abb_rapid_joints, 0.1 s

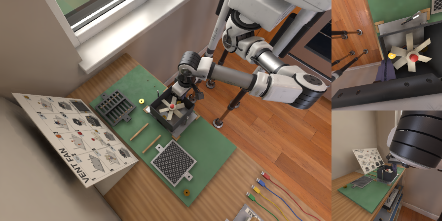R joints -70 106 77 134 69 88 23, 569 -6 916, 0 0 -100, 100 2 0, 2. Torso joints 551. Base. Camera 896 201 1625, -29 -27 -92, -71 70 2
MoveAbsJ [-69.6,106.2,76.8,133.9,69.1,87.9,22.7], vmax, fine, tool0;
g_MoveTo 2.4;
Set_torso [551.4];
Set_base [0.0,0.0,0.0];

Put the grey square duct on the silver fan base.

g_MoveTo 14.4;
